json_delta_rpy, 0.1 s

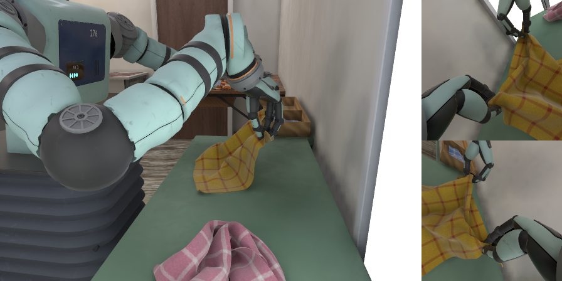R 496 -61 128, 0 1 -100, 78 62 0, 0, tips 13 35 104, 18 46 105, 3 45 104. L 498 129 126, 1 -1 -100, -86 51 -1, 0, tips 13 -35 103, 18 -47 104, 4 -47 104. Base. Camera 489 -668 297, -15 95 -29, 99 15 -1

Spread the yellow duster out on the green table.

{"right": {"position": {"x": 8.1, "y": -0.1, "z": -7.9}, "rotation": {"roll": 0.3, "pitch": -0.2, "yaw": 0.0}}, "left": {"position": {"x": 7.5, "y": -0.2, "z": -8.1}, "rotation": {"roll": 0.1, "pitch": 0.0, "yaw": -0.9}}}
